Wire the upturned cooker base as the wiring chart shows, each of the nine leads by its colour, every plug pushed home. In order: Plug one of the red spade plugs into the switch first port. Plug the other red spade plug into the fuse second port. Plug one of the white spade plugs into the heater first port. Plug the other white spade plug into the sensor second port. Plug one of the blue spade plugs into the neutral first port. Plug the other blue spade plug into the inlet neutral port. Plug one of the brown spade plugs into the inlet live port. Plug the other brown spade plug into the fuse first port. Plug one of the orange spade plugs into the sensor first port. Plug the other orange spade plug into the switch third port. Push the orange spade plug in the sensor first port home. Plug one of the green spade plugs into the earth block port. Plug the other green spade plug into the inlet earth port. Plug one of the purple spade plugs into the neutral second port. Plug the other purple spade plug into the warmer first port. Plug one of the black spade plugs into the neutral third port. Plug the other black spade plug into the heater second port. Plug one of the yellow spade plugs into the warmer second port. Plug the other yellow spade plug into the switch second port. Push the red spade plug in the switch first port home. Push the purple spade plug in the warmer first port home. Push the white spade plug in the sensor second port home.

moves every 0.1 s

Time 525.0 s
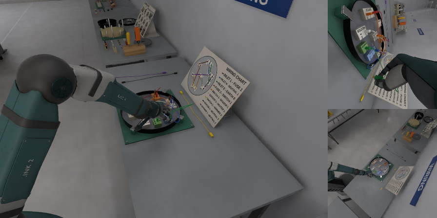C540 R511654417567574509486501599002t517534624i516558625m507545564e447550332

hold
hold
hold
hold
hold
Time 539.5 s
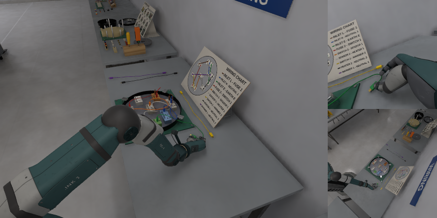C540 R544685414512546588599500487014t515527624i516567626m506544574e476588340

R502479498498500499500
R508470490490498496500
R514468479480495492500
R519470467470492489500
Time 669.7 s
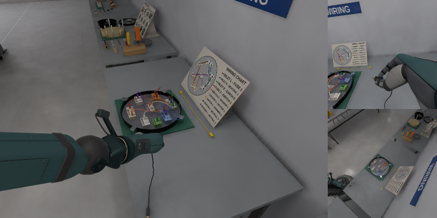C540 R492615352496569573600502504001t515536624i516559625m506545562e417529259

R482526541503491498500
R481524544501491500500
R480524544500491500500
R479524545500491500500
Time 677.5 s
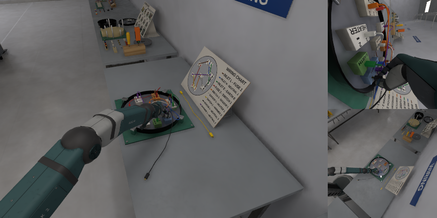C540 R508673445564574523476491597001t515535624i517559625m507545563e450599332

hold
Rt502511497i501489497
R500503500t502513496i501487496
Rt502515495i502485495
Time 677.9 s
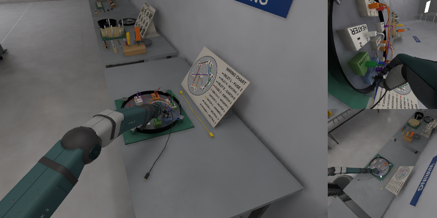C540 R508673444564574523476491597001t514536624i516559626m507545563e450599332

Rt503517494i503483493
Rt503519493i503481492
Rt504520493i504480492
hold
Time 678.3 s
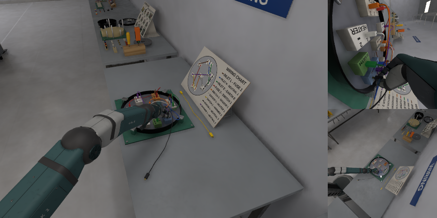C540 R508673445564573523476491597000t514537624i517558626m507545563e450600332

hold
R500501499
R500498499
R500497500
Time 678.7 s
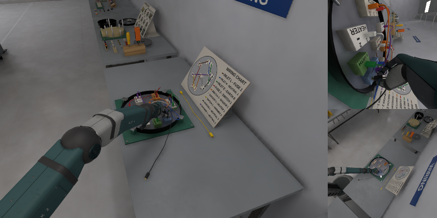C540 R508673444564574523476491597000t513538624i521558626m507545563e450599332

R500497500500500501500t503516494i498483493
R500497500t503510497i497489496
R500496500t503508498i498490497
hold
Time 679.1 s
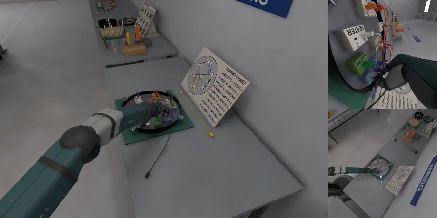C540 R508671444563574523476491597001t514536624i516559626m507545563e450598332

hold
Rt502511497
hold
R500499500500500500500
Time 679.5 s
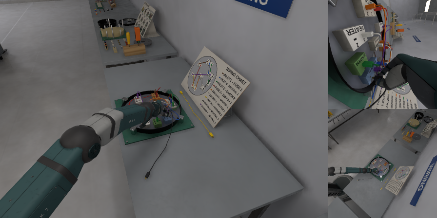C540 R508671444563574523476491597001t514536625i516559626m507545563e450598332

hold
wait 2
R500502499501500500500
R499504499
R499506499501500500500
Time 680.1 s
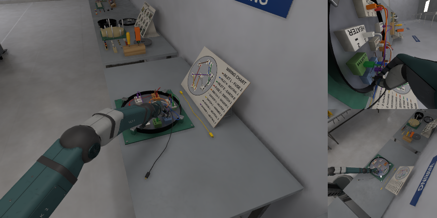C540 R508672444563574523476490597001t514536625i516559626m507545563e450598332

R499507500
hold
R500503500
Rt502513496i501487495
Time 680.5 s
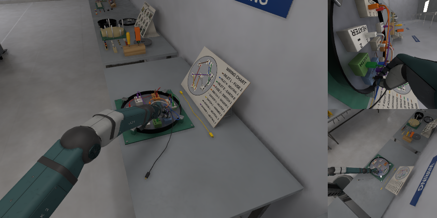C540 R508674444563574524476490597001t514536625i516559626m507545563e450599332

Rt503515495i502485494
Rt503517495i503483494
Rt503519493i503482493
Rt504520492i504480492
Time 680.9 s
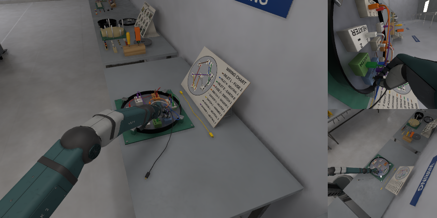C540 R508674444563574524476490597000t513537624i516559626m507545563e450599332

Rt504521492i504479491
hold
hold
hold
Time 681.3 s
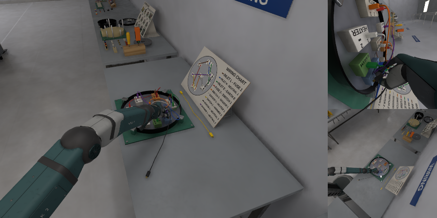C540 R508674444563574523476490597000t508543622i528554625m507545563e450599332

R501500500t508513495i492485494
Rt508506499i490492497
R500500500t508502500i491494498
Rt509505499i496489496
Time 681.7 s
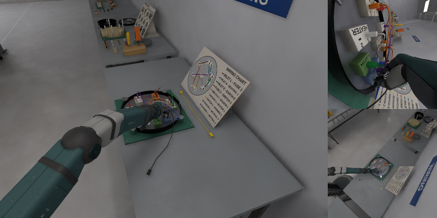C540 R508674444563574523476490597000t508538624i516559626m507545563e450599332

R500498500t508509498
R500497500
R500495500
R499495500
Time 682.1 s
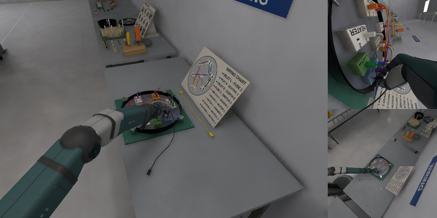C540 R508673444563574523476490597001t512536625i516559626m507545563e450598332

R499495500501500501500
R500496500
R501496500
R500498500500500500500
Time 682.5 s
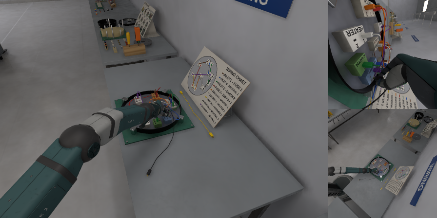C540 R508671444563574524477489597001t512536625i516559626m507545563e450597332

hold
hold
hold
Rt504511497i502489497
Rt503509498i501491498
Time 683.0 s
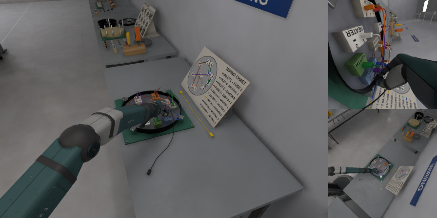C540 R508671444563574524477489597001t513536625i516559626m507545563e450597332

Rt503508498i501492498m500500502
Rt502507498i501493498m500499503
Rm500499504
hold
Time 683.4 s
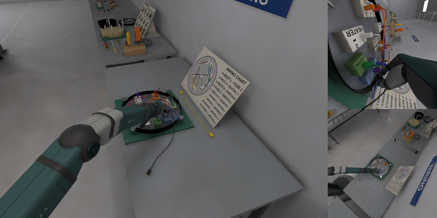C540 R508671444563574524477489597001t513535625i516559626m507544566e450597332

Rt502509498i501491497
Rt503511497i502489496m500500499
Rt503512497i502488496m500501498
Rm500500497
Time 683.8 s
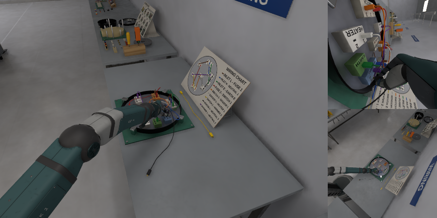C540 R508671444563574524477489597001t513535625i516558626m507545565e450597332

Rm500501497
hold
hold
R501503502494499501500t502512496
R502506503488498503500
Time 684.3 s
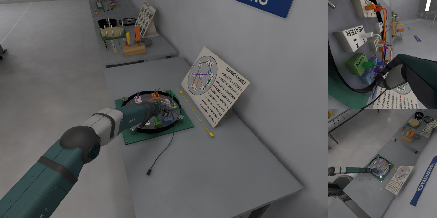C540 R508672445562576520476494597001t513536625i516558626m507545563e450598332

R501506502490499503500
R500505500t504514496i502486496
R499503500t504512496i502488496
R499503502
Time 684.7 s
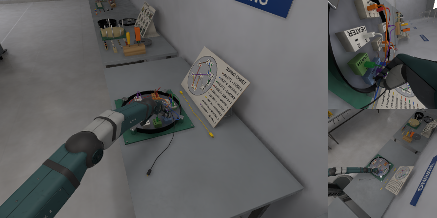C540 R508673445560578516475499597001t512536625i516558626m507545563e450605333

R500503502t504514496i502486495
R500504500t504517495i502485494
Rt504519494i502483493
Rt505520493i503481492
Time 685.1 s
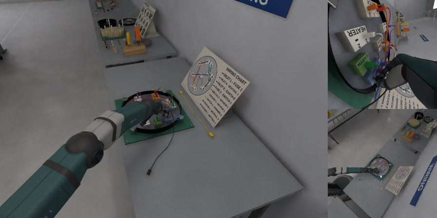C540 R508674445560578516475499597000t511536625i516558626m507545563e450605333

Rt506522492i504479491
Rt506523492i504478491
hold
hold
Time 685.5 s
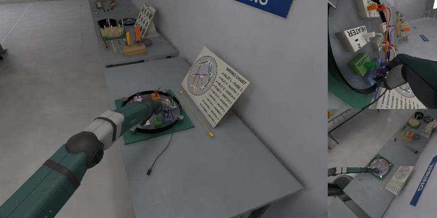C540 R508674445560578516475499597000t510537624i517558626m507545563e450605333

hold
hold
R500500500
R500497500
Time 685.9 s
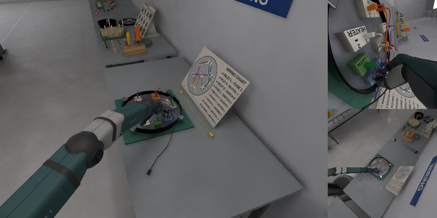C540 R508674445560578516475499597000t510537624i517558626m507545563e450605333

R501496500
R501496500t506516495i501484494
R500496500t506511497i500489496
R500496500
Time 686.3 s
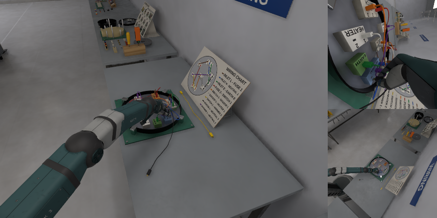C540 R508672445560578516476499597000t511536625i516558626m507545563e450604333

hold
hold
hold
hold
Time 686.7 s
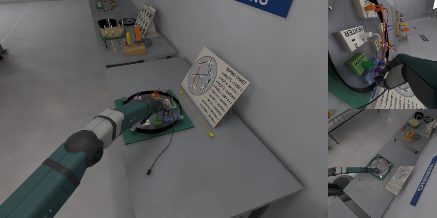C540 R508672445560578516476499597001t512536625i516559626m507545563e450604333

hold
Rt503510497i502490497
Rt503508498i501491498m500499501
Rt503507498i501492498m500499502
Ri501492498m500499503
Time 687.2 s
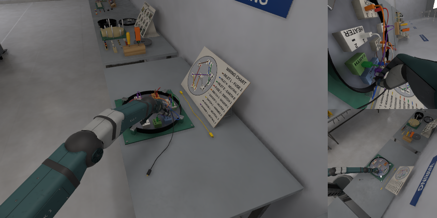C540 R508672445560578516476499597001t513536625i515559627m507544564e450604333

Rm500500503
Rm500500503
Rt502509498i501490497
Rt503512497i502488496m500500499
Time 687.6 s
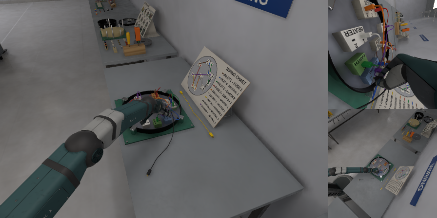C540 R508672445560578516476499597001t513536625i516559627m507544567e450604333

Ri502487496m500500497
Rt502513496
Rm500500497
Rm500501498
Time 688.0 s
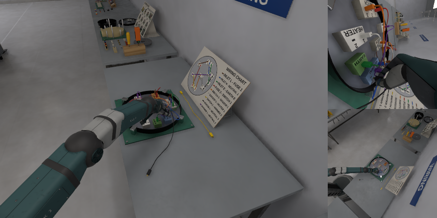C540 R508672445560578516476499597001t513536625i516559627m507544564e450604333

hold
hold
R499502499
R498504498501501501500
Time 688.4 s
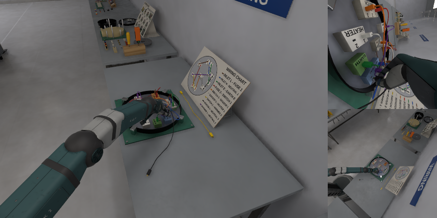C540 R508672445560578516476499597001t513536625i516559627m507545563e450604333

R498505499
R499503500
R499503501
R499502502
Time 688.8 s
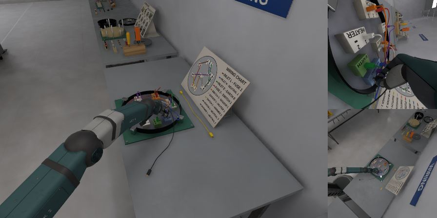C540 R507674445560579516476498597001t512536625i516559627m507545563e450604333

R499503501
R500503500
Rt504514496i502485495
Rt505516495i503483494
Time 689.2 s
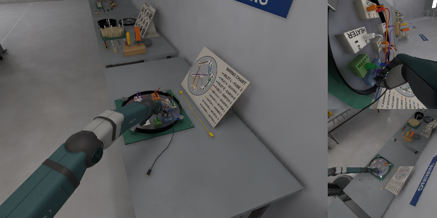C540 R507674445560579516476498597001t512536625i516558627m507545563e450605333

Rt505518494i503481493
Rt505520493i504480492
Rt505522492i504478491
Rt505523491i504477490
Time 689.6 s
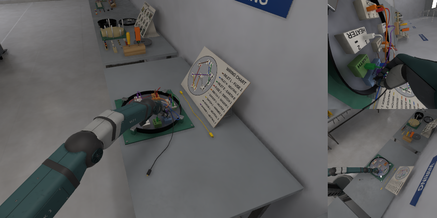C540 R507674445560579516476498597000t511537625i517558626m507545563e450605333

hold
hold
hold
R502501498500501501500
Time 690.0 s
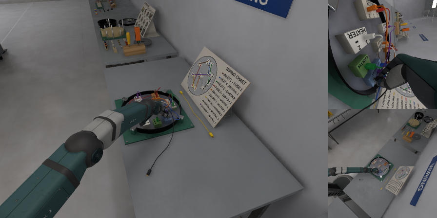C540 R507674445560579516476498597000t511537624i516558626m507545563e450605333

hold
R502501498
hold
hold
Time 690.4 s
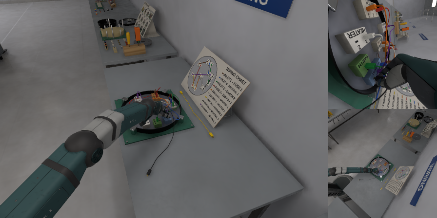C540 R508674445559579516477498597000t511537624i516558626m507545563e450604333

hold
hold
R501502498501502501500t506524491i505475490
R502502498503503502500i505475489
R502504498505504502500t506525490
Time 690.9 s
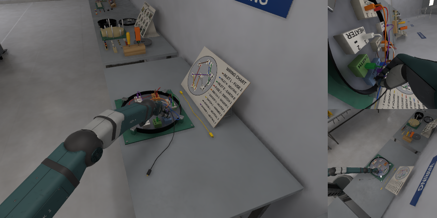C540 R508674444558579517480494598000t511537624i516559626m507545563e450603333

R501505498505504503500i505474489
R501507498505504503500
R501508498505504503500
R501510498504503502500
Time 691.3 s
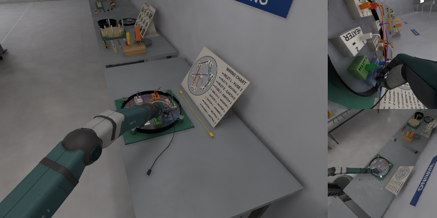C540 R508675444556580521485485598000t509538624i516559626m507545563e450601332

R501511498503503502500
hold
hold
hold
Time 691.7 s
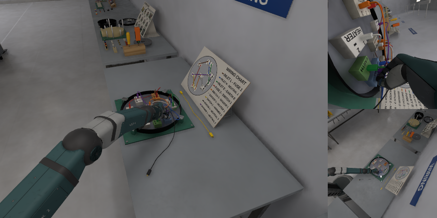C540 R507676444556580522487482598000t508539624i516559626m507545563e451601332

hold
hold
R502508498
R502509498
hold
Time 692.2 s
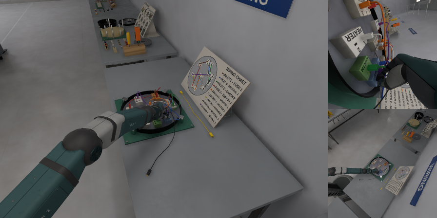C540 R508676444556580522487482598000t508539624i516559626m507545563e451601332

hold
R502509498
hold
hold
R502505499t509520492i505476490
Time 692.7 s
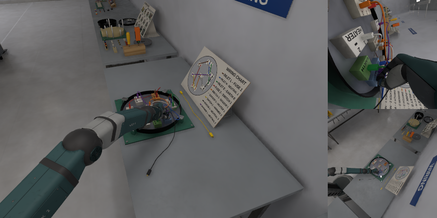C540 R508676444556580522487482597000t508539624i516559626m507545563e451601332

R501502499t508510497i503487495m499500503
R501501500499500501500t507497500i501499498m500497507
R500500499t506493500i500503499m500497508
R496496499t506494500i499504499m500499507
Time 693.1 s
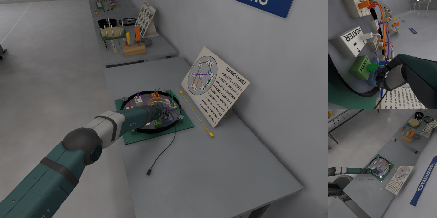C540 R508676444555581521487483598002t513535624i516560625m507543569e451601332

R493489498t504495500m500501505
R488475497500499500500t500498501i499502500m500500502
R485465494499498500500t499500500i499500500m500500502
R488463487493495497500i500499500
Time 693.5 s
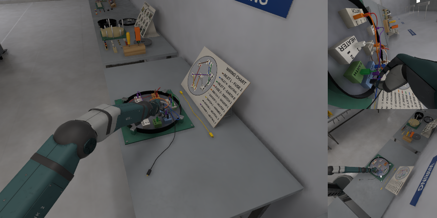C540 R503667443555581522485483597008t516530625i515563625m507543574e448590330

R495469479485491493500i500499500
R503480470477486489500
R509490463472482488500
R511495458469478488500
